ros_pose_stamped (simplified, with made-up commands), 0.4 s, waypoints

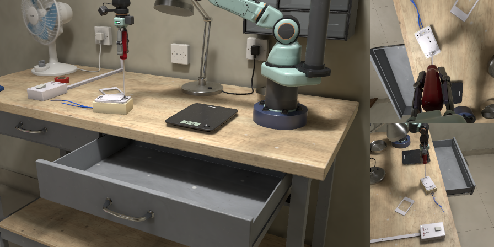R 457 -240 367, 1 -1 -100, -60 -80 0, 27. Camera 658 1141 617, -27 -90 -35, -96 29 0
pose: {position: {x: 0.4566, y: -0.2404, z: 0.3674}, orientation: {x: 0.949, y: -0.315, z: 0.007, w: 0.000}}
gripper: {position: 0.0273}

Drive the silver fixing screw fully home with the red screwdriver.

pose: {position: {x: 0.4580, y: -0.2408, z: 0.3585}, orientation: {x: 0.869, y: -0.495, z: 0.003, w: -0.002}}
gripper: {position: 0.0000}
